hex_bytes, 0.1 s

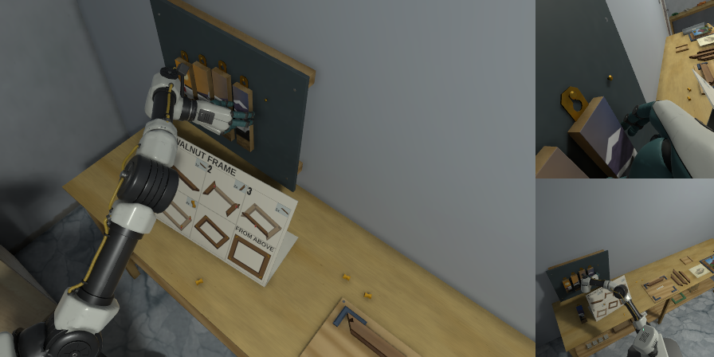R -65 807 818, 57 51 65, 76 -3 -65, 64, tips 15 7 125, 24 86 126, 7 86 126, -10 40 62, -22 39 56. Base. Camera 1122, 1 81 59, 100 -2 0

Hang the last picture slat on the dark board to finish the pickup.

7C47FC75380080080058E800800800800800800800800800800800800800800800800800800
